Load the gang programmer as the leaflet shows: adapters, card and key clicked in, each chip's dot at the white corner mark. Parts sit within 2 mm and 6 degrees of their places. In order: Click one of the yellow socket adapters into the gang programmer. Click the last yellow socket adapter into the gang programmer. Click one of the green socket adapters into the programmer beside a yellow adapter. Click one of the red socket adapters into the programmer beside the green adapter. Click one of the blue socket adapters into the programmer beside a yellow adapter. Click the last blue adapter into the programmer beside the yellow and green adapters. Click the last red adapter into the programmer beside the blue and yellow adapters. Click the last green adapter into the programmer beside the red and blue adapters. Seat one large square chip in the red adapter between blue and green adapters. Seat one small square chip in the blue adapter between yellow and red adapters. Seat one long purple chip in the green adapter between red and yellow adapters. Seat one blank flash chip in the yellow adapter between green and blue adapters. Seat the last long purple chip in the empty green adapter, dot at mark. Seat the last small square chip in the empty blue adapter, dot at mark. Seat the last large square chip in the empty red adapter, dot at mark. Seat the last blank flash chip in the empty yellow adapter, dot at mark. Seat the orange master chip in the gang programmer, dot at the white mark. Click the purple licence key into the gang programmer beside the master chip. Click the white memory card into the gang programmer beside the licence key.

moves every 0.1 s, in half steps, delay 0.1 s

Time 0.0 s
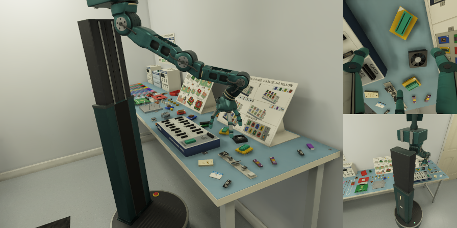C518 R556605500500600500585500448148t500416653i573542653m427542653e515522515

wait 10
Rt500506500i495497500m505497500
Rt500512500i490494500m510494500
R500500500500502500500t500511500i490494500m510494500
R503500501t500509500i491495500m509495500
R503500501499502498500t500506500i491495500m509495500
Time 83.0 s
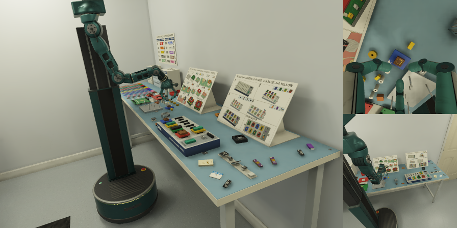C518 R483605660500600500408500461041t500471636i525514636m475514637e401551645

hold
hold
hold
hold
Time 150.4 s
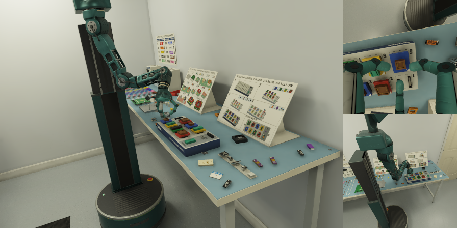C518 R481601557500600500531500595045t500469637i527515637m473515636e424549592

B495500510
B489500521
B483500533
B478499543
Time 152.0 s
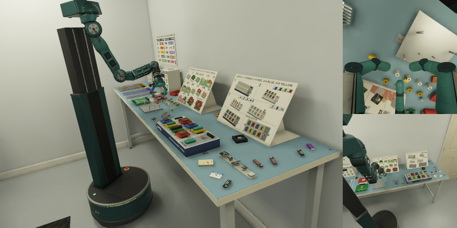C518 R467600665500600500465500594045t500469637i527515637m473515636e402549655

B474498548
B480499539
B485499528
R503502497 B490499518
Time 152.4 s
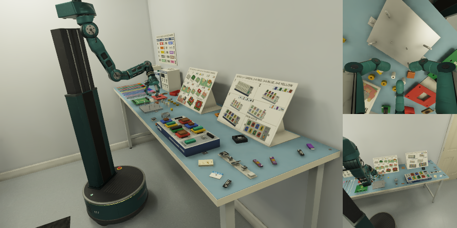C518 R455600685500600500452500588045t500469637i527515637m473515636e391549666

B496499509
R503500497 B504499507
R503500497 B513499516
R504502499 B522500531
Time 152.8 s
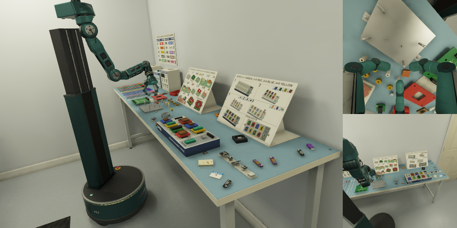C518 R454600687500600500450500587045t500469637i527515637m473515636e389549669

B531501546
B538501556
B545502563
B550503571
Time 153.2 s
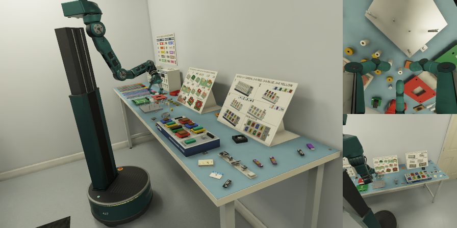C518 R463601697500600500439500579045t500469637i527515637m473515636e400549670

R501500502 B555504577
B558504579
B559505579
B558505579
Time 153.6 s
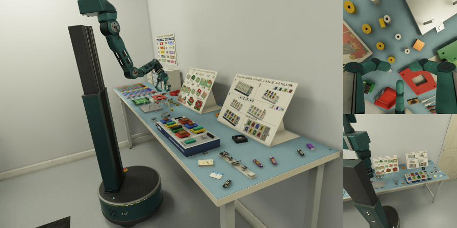C518 R476600717500600500423500564045t500469637i527515637m473515636e419549675

B555505575
B552504569
R496500501 B547504561
B541503552
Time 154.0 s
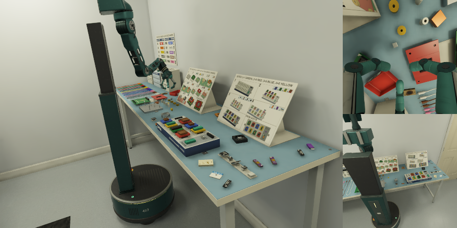C518 R484601739499600500411500545045t500469637i527515637m473515636e438549686

B534503542
B525502531
R499498498 B516502518
B507501506
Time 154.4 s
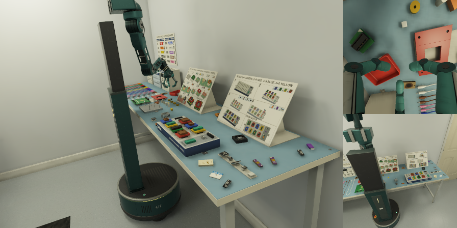C518 R486601752499600500406499533045t500469637i527515637m473515636e448549695

hold
R496498495
hold
hold
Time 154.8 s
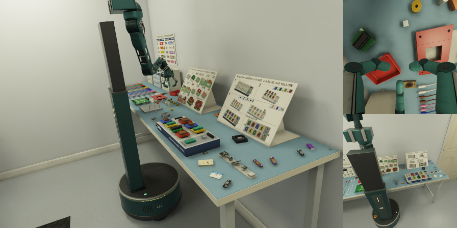C518 R486601751500600500406500533045t500469637i527515637m473515636e450549695

hold
hold
hold
hold
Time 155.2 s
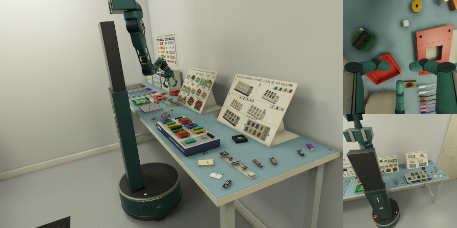C518 R487601752499600500406500533045t500469637i527515637m473515636e449549695

R502500499 B500500500
R508500499500502500500
R527504499500508500500
R549508496500516500500
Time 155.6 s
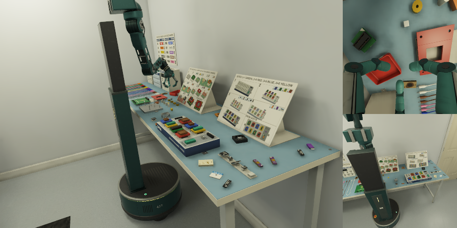C518 R488601752500600500406500534045t500469637i527515637m473515636e450549696

R581514489500526500500
R604522483499532498500
R602534475499530498500
R586542472501526497500
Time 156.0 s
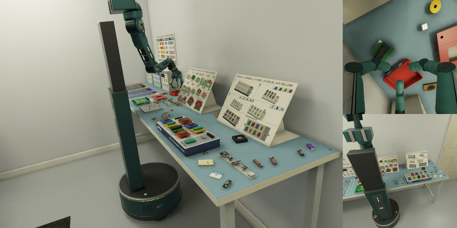C518 R506605749500600500415500552045t500469637i527515637m473515636e457546700

R554540479501518497500
R522534490500508500500
R505524496
R500516500
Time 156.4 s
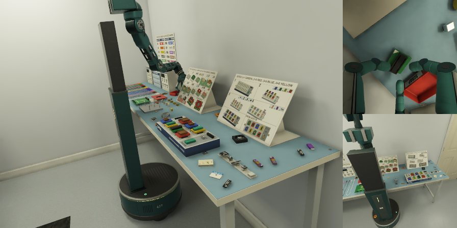C518 R516613745499600500421500561045t500469637i527515637m473515636e465543703

hold
hold
hold
hold
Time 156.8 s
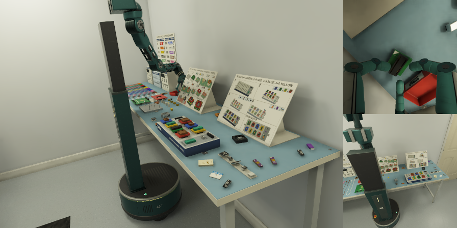C518 R516615745500600500421500561045t500469637i527515637m473515636e465543703

hold
R499510498
R499520498500502500500
R499522498
R500520500
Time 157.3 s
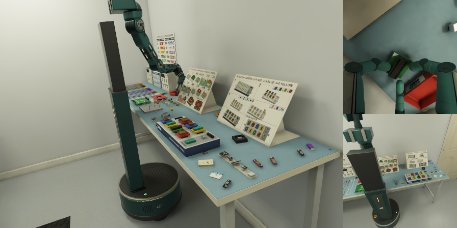C518 R516617744500600500422500562045t500469637i527515637m473515636e466543703

R499514498
hold
hold
Rt500501500i497498500m502499500
Rt500507500i495497500m504498500
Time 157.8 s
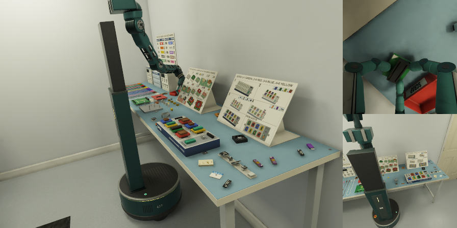C518 R516620744500600500422500562045t500469637i527515637m473515636e466542704

Rt500509500
Rt500505500i495497500m504497500
Rt500503500m504498500
Rt500497500i499500500m504497500
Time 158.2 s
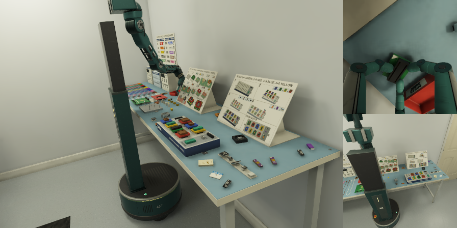C518 R516620744500600500422500562035t500476637i522513637m477514637e466542704

Rt500500499i497498498m502499499
Rt500502498i496498497m502499498
Rt500505498i496497498
Ri497498499m502499499
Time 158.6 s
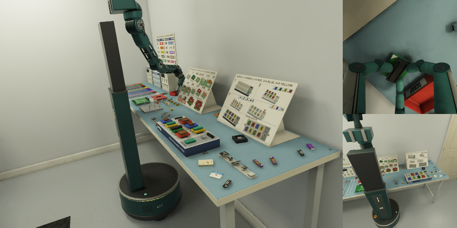C518 R516620744500600500422500562032t500474637i520511636m479512636e466542704

Ri498498499
Rt500502499i498498499
Ri498498499m501498499
R500498500
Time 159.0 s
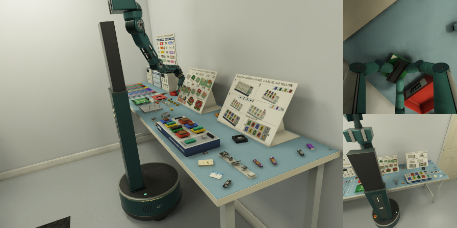C518 R516620744500600500422500562031t500475637i519511636m479512636e466542704

R501494502t500503498i498497498m501498499
R500486500i498497498m501498499
R500472500i498497499m501498500
R497460503502500499500t500503499i499497499m501498499
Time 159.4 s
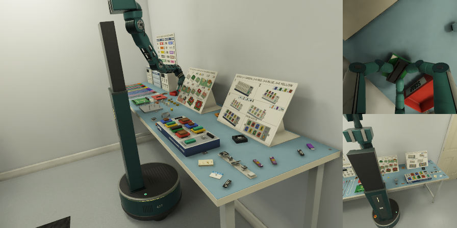C518 R516618744500600500422500562030t500475636i519511636m480512636e466543703

R486454526512506498500i499497499m501498499
R469458551522514497500i499497499m500498499
R457468566527518499500i499497499m500498500
R451480572530520502500i499497499m500498500
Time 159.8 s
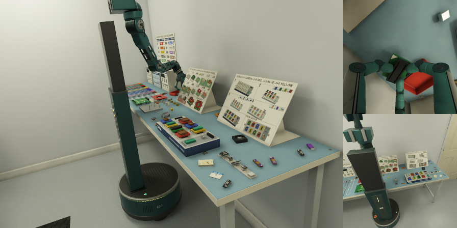C518 R513609750502600509425496566030t500475636i519511636m480512636e463544702

R448486569532520501500i499497499m500497500
R445488566533522503500i499497499m501497499
R441488563532522506500i499497499m501497499
R438486560530524507500i499497499m500497499
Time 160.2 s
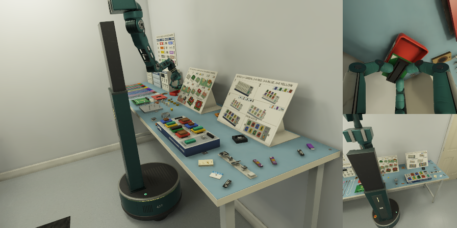C518 R502605766505595532436478574031t500475636i519511636m479512636e458545702

R432482560531526510500i499497499m500497499
R424482560532530514500i499497499m500497499
R417482554531532517500i499497499m500497499
R417480548530532519500i499497499m500497499
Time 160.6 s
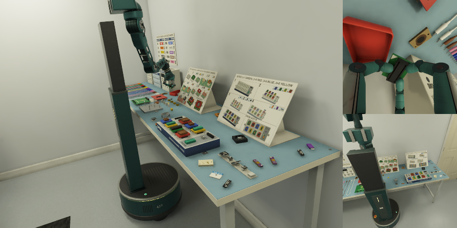C518 R487602781507585552454457577030t500475636i519511636m480512636e453546702

R420482538526532521500i499497499m500497499
R421484528523534524500i499497499m500497499
R407484520521538529500i499497499m500497499
R395486513518544534500i499497499m500497499
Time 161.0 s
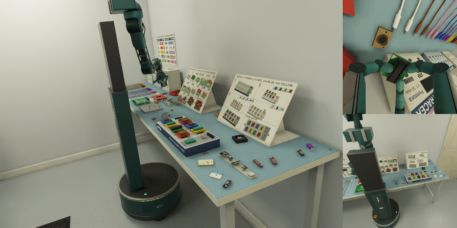C518 R469597790511574566482436575030t500475636i519511636m480512636e447548701

R384490500511548538500i499497499m500497500
R376494486506550542500i499497499m500498500
R379498468498550543500i499497499m500497500
R379502451491548541500i499497499m500497499
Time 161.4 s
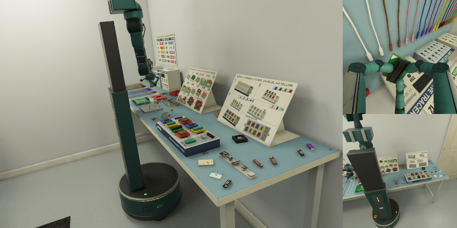C518 R443595791515571569527430566031t500475636i519511636m479512636e440549698

R385506438484544539500i499497499m501497499
R393508429479540537500i499497499m500497499
R400508420473538533500i499497499m500497499
R405508415468534530500i499497499m500497499
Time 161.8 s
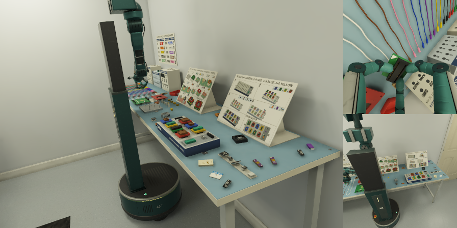C518 R417596778515582555566451556030t500475636i519511636m480512636e435551693

R409506409465532527500i499497499m500497499
R416502404464530523500i499497499m500497499
R426498403462526519500i499497499m500497499
R435496404463522515500i499497499m500497499
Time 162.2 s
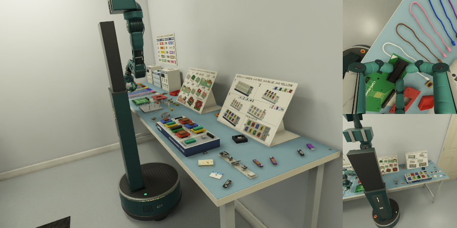C518 R396598758507595530587479545030t500475636i519511636m480512636e432552688

R450496416468518511500i499497499m500497499
R462494435473514507500i499497499m500497499
R477496459482508504500i499497499m500497499
R488498479491504503500i499497499m500497500
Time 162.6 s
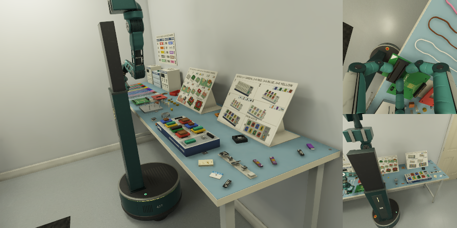C518 R384597739501600506593497535030t500475636i519511636m480512636e431552685

R497500491i499497499m500497500
R499500498498500501500i499497499m500497500
Ri499497499m500497499
Ri499497499m500497499
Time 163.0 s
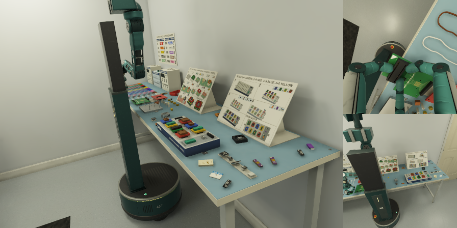C518 R382597736500600501594500534031t500475636i519511636m479512636e431552685

Ri499497499m500497499
Ri499497499m500497499 B499500496
Ri499497499m500497499 B496500490
Ri499497499m500497499 B494500482
